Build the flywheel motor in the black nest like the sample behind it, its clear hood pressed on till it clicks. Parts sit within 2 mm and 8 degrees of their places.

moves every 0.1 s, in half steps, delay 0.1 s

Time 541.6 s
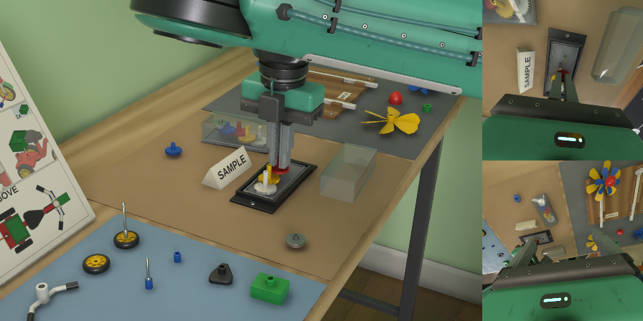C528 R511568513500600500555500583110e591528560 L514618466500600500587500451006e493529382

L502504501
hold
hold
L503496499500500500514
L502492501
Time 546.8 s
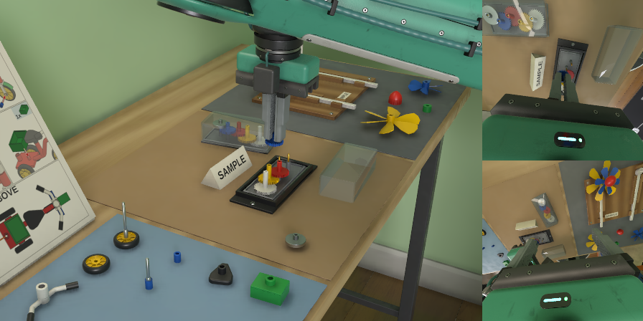C528 R511568513500600500555500583110e591528560 L514610471500600500587500451006e494525386

L506508499
L503506499
hold
hold
hold
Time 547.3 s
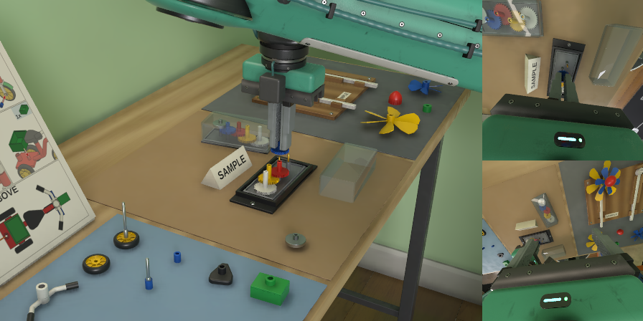C528 R511568513500600500555500583110e591528560 L515613470500600500587500451006e493526386

hold
L502500501
L502502501
L502506501
L503508499
L503508499
L503508499
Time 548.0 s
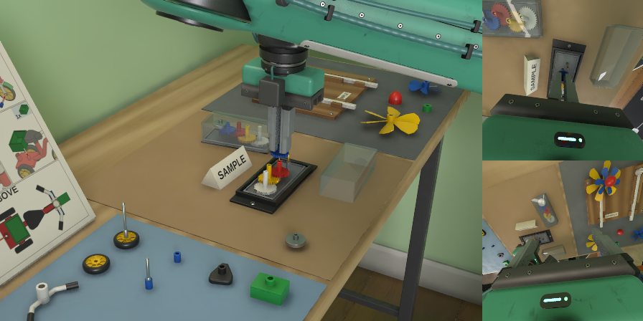C528 R511568513500600500555500583110e591528559 L515615471500600500587500451006e493527386

L502510501
L503510499
L503508499
L503508499
L500508500
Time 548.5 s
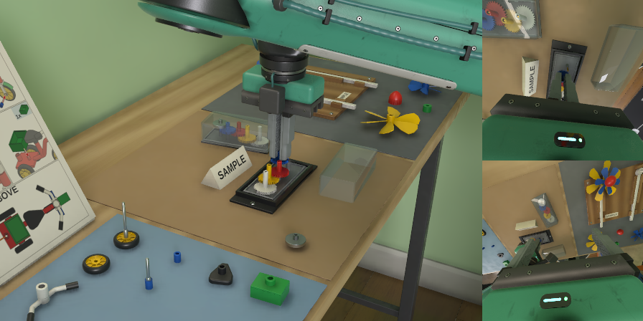C528 R511568513500600500555500583110e591528560 L515617471500600500587500451006e493528387

L501506498
L503502499
hold
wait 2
L502496501500500500514
L501492498
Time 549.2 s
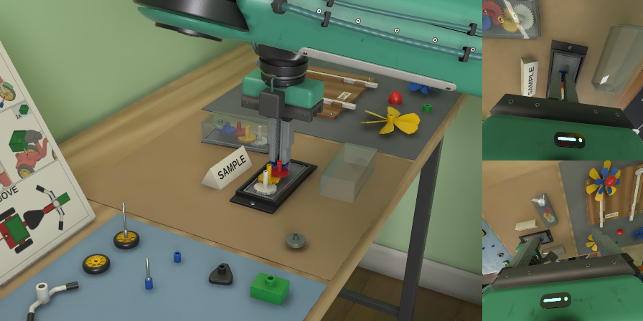C528 R511568513500600500555500583110e591528560 L515619471500600500587500451006e492529387

L501478494
L503466483
L505468449e505480449
L507478413
L508488392
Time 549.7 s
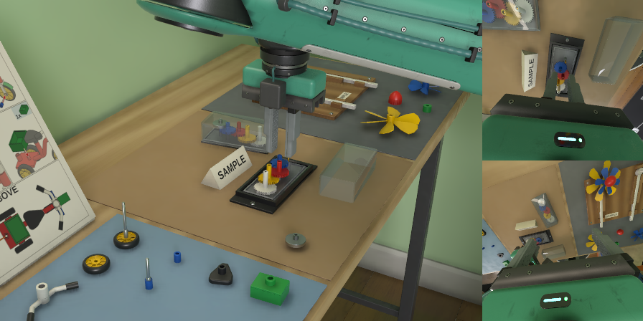C528 R511568513500600500555500583110e591528560 L515613466500600500587500451020e493526381

L506496387
L506500387499500502500e524514381
L508500392e532516383
L507504408e532524402
L506512433e524528430
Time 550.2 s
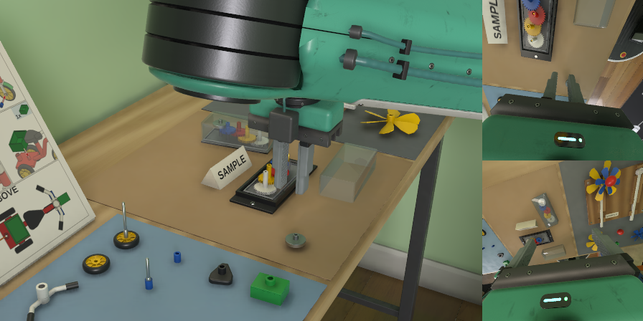C528 R511568513500600500555500583110e591528560 L517612436500600501587500451020e500529349

L504516460e514520462
L502518482e504510486
L502510497
hold
hold
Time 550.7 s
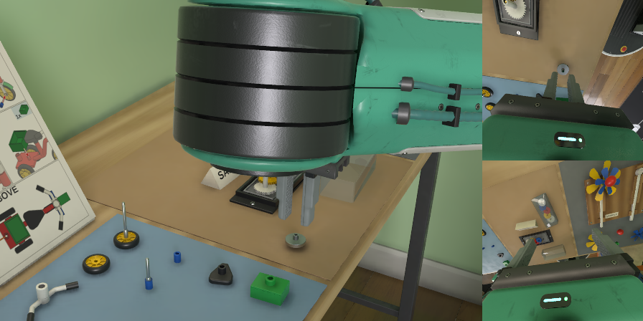C528 R511568513500600500555500583110e591528560 L518616426500600500587500451020e504533338

hold
L503508502
L503518502e493520507
L503528502e491532504
L503530502
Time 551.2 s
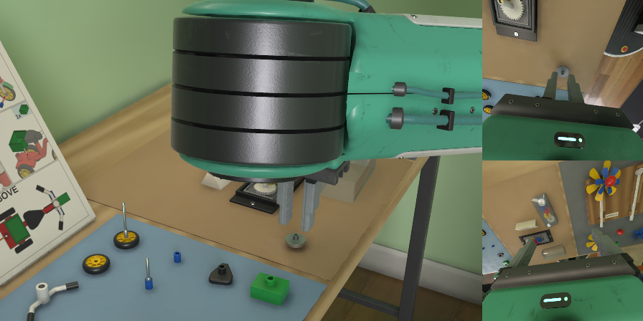C528 R511568513500600500555500583110e591528560 L518619426500600500587500451020e503535339

L504522500
L504512500
L502504501
hold
hold
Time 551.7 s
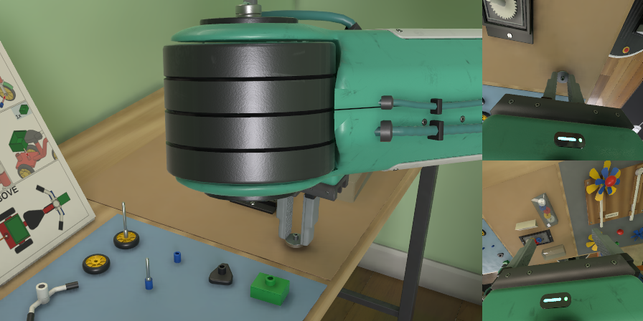C528 R511568513500600500555500583110e591528560 L518624426500600500587500451020e502539340

hold
L503498499500500500486
hold
hold
hold
L502488501
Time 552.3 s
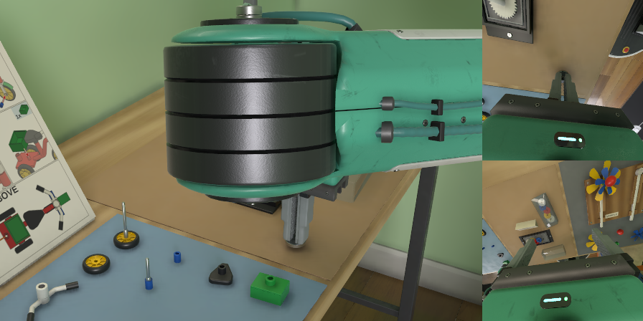C528 R511568513500600500555500583110e591528560 L518624426500600500587500451006e502539340

L502470501
L504448509
L505428526
L504434554
L505466583e468464593
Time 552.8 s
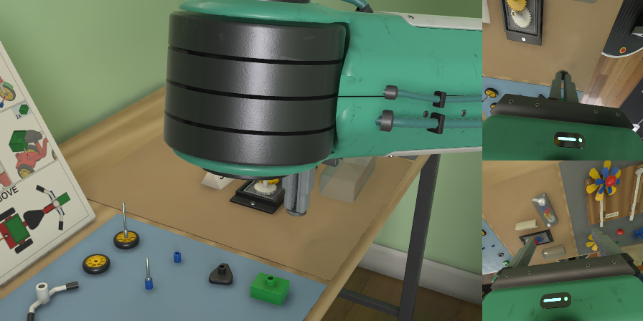C528 R511568513500600500555500583110e591528560 L518611430500600500587500451006e502535340

L504492601e465468617
L504500608e470480622
L505498606e478484616
L508496606
L507500596
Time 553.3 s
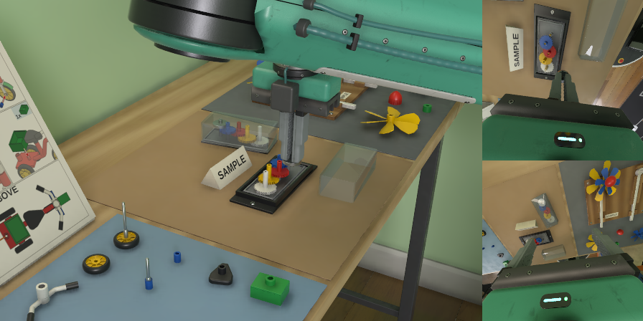C528 R511568513500600500555500583110e591528560 L518609457500600499587500451006e494527369

L505504580
L503508553
L502512527
L501512510
L501508503
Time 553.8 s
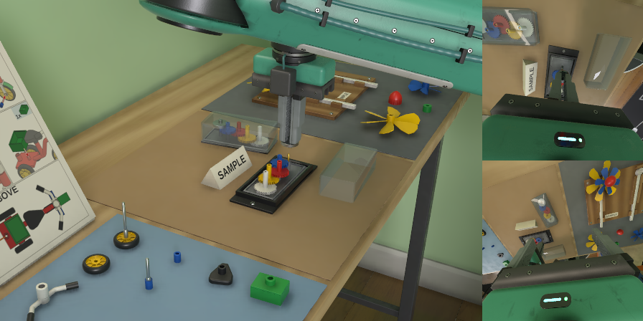C528 R511568513500600500555500583110e591528560 L519612473500600499587500451006e493528389

L501504498
hold
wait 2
L502500501
L502502501
L502506501
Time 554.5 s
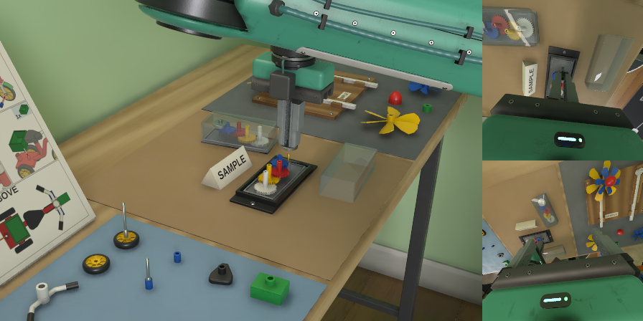C528 R511568513500600500555500583110e591528560 L518613473500600500587500451006e492529389

L503508499e500500504
L503508499
L503508499
L503508499
L502508501
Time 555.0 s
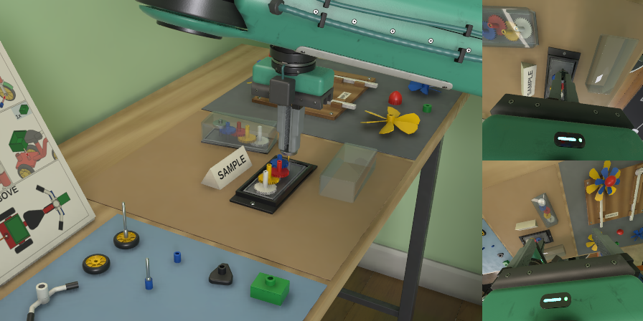C528 R511568513500600500555500583110e591528560 L518616473500600500587500451006e492530390

L502508501
L503508499
L503506499
hold
hold
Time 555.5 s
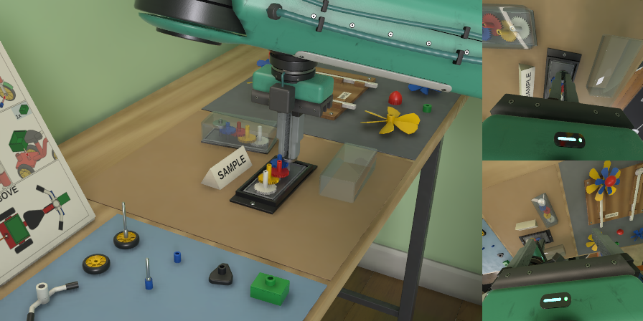C528 R511568513500600500555500583110e591528560 L518618473500600500587500451006e492531390

L502498501500500500540
L502494501500500500540
L506484499500500500540
L512474496500498500532
L534472490500496500500
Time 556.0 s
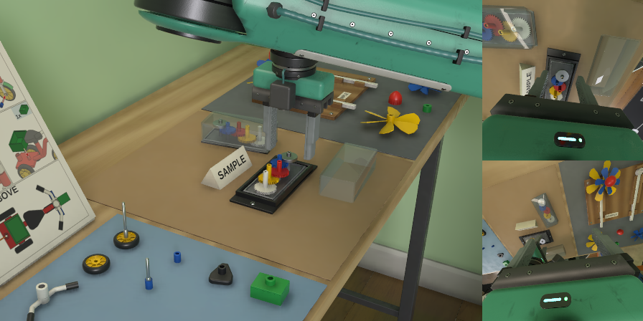C528 R511568513500600500555500583110e591528560 L519616473500600500587500451065e492530390

L559474485500496500500e506480506
L574484482500496500500e505482515
L579494483500496500500e504488521
L566502484500496500500e502496523
L550506488e502500520
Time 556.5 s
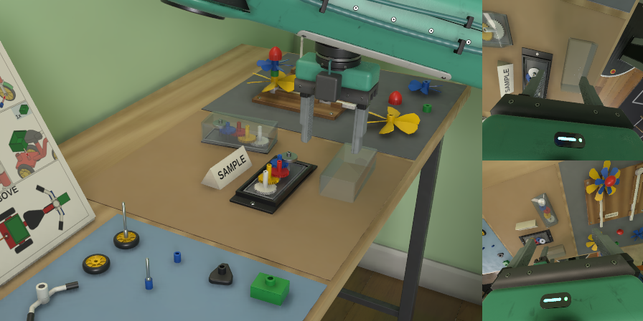C528 R511568513500600500555500583110e591528560 L536612469500600500589500455068e493526392

L533508492500498500500
L517510496
L508506498
hold
hold
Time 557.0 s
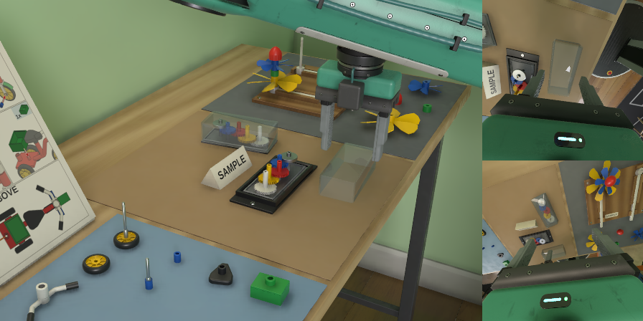C528 R511568513500600500555500583110e591528560 L541614468500600500590500456068e494526396

hold
hold
hold
L500500500
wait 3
L503510499
L503524499
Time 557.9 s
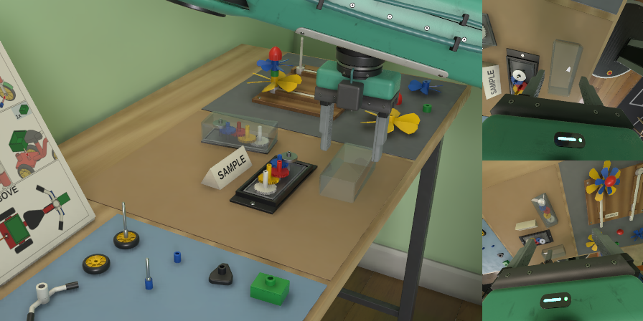C528 R511568513500600500555500583110e591528560 L541614468500600500590500456068e494526396

L501532498
L501534498
L503528499
L502516501
L503506499
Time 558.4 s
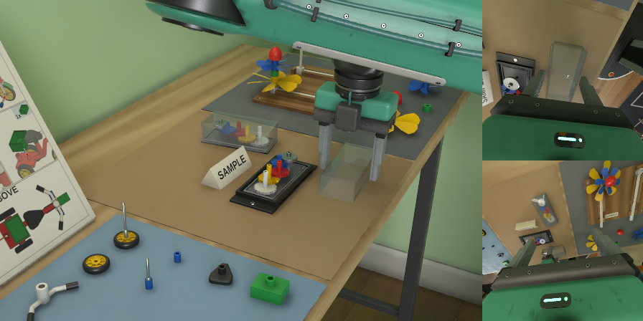C528 R511568513500600500555500583110e591528560 L541623468500600500590500456068e493531398

hold
hold
hold
L500498500500500500479
hold
hold
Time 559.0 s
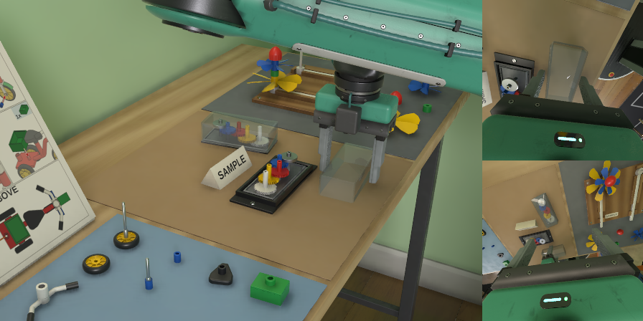C528 R511568513500600500555500583110e591528560 L541623468500600500590500456058e493532398

hold
L503490499
L503474499
L498452499500502500500e505470484
L494430499e507460476
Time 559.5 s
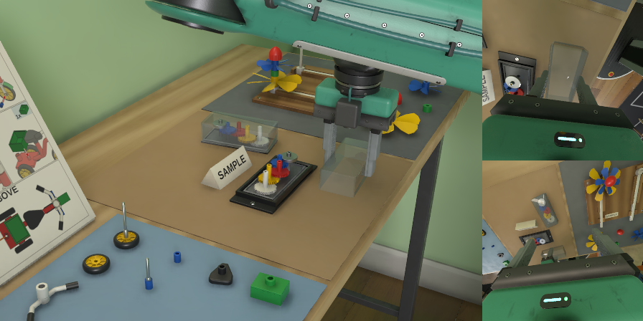C528 R511568513500600500555500583110e591528560 L541620468500600500590500456053e493531398

L472434497500504500500e504470463
L439462496500504500500e499492452
L419488495500504500500e495508450
L410498494e494514452
L419500495500502500500e497512463
